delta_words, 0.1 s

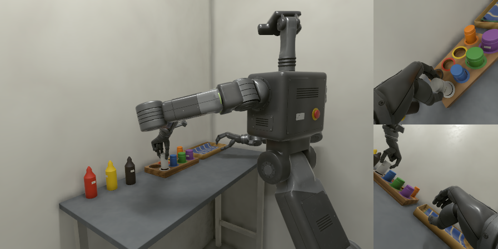R 199 356 1388, -75 64 18, -62 -77 14, 31, tips 15 24 124, 21 70 125, 4 70 125, -12 71 122, -28 73 109. L -131 347 1159, 4 100 0, 61 -3 -79, 33, tips 14 -21 124, 24 -69 126, 6 -68 125, -10 -43 56, -22 -42 51. Base. Camera 448, 0 16 99, 100 3 0

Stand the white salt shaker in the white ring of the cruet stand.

R right 0 close 1t500500500i500500500m500501500r500500500l500500500 L down 7 near 1 close 15t502487497i499508498m500504499r500501500l500500500 B500500500
